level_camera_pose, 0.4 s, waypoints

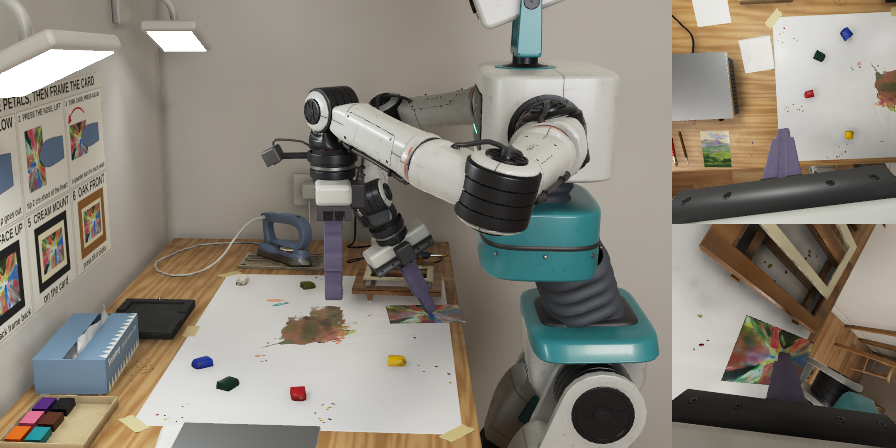R 180 601 1725, 44 89 14, 84 -46 27, 0. L -6 409 1243, 0 100 0, -3 0 100, 0. Base. Camera 617, 0 24 97, 100 1 0
R545650681544589514584454527000 L498602561500600500497500600000 B500500500

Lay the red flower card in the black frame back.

R553651682545588514584453527000 L499602561
